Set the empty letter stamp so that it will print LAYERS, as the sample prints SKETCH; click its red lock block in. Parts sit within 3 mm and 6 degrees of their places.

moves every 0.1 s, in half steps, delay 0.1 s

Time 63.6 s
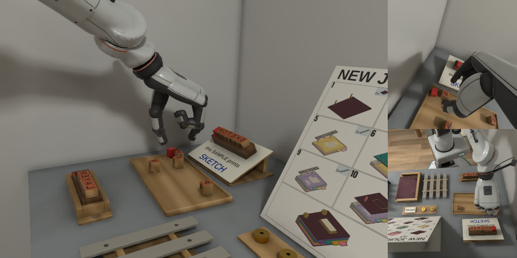C516 R492555431496598520592496539034t521528676i521604678m509562605r486557594l469555585e410458320

hold
hold
hold
R502508500t500504500i500496500
R504518502t500505500i500495500
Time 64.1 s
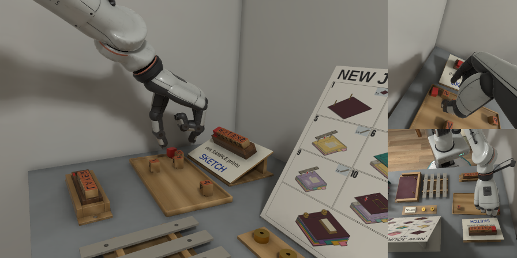C516 R492556431496598521592495539034t521528676i521604678m509562605r486557594l469555585e410458320

R504526502t500505500i500495500
R504526502t500504500i500495500
R502524500t500504500i500495500
R500518498i500495500
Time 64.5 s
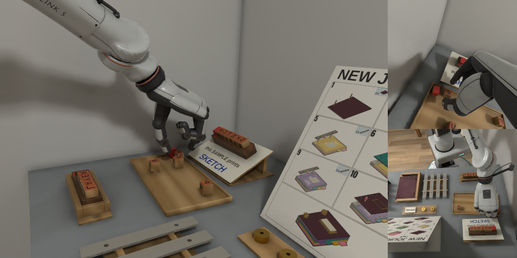C516 R493562431496598521592496539025t521534677i522599678m509562605r486557594l469555585e412459323

R498508498t500504500i500495500
R500502498t500504500i500495500
R500500498t500504500i500495500
Rt500504500i500494500
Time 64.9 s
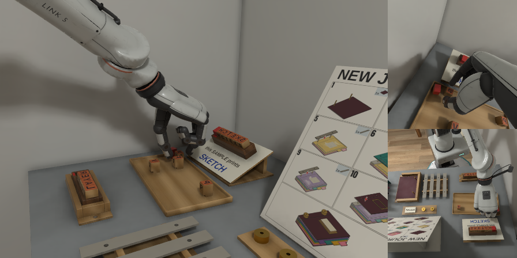C516 R493564431496598521592496539018t521538677i522594678m509562605r486557594l469555585e412460324

Rt500504500i500494500
Rt500504500i500494500
Rt500504500i501494500
Rt500504500i501494500
